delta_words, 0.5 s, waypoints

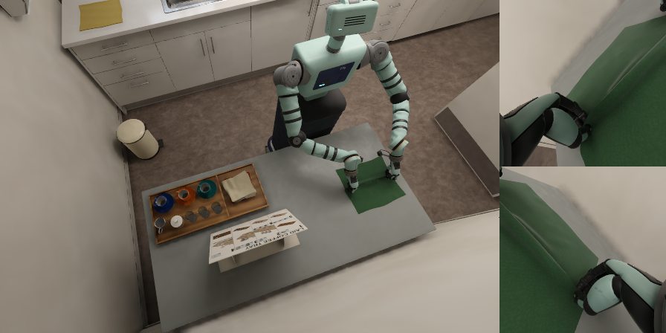R 533 1216 396, 0 100 0, 29 0 -96, 0, tips 14 37 100, 17 48 102, 4 50 102. L 761 1216 466, 0 100 -1, -29 1 96, 0, tips 14 -37 100, 18 -48 103, 4 -51 103. Base. Camera 2066, -2 92 40, 100 2 0

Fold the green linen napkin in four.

R left 1 down 2 away 5t499498502i501499502m500500502 L left 2 down 1 away 5 close 1t500502502i499502501m500502501 B500500500
